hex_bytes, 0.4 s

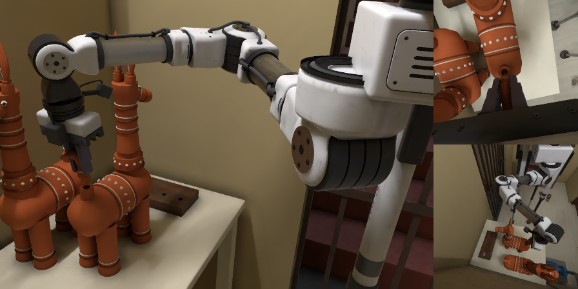R -250 360 647, 7 99 14, 90 -1 -43, 16. Base. Camera 630, 2 42 91, 100 -5 0

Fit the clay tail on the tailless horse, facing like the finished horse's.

7F07F28058028067F1EAB800800800
